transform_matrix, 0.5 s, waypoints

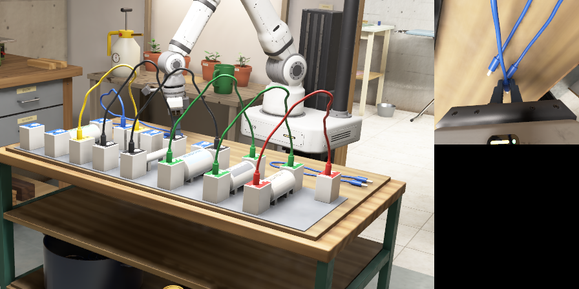R 481 -104 892, -8 9 -99, -69 -72 -1, 13. Base. Camera 1876 1263 1424, -73 -63 -28, -66 75 6
matrix: 0.717 -0.692 -0.084 0.481 -0.687 -0.722 0.089 -0.104 -0.122 -0.006 -0.992 0.892; gripper: 0.013
base: 0.000 0.000 0.000

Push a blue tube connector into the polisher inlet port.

matrix: 0.743 -0.669 -0.012 0.487 -0.669 -0.743 0.016 -0.110 -0.020 -0.004 -1.000 0.934; gripper: 0.000
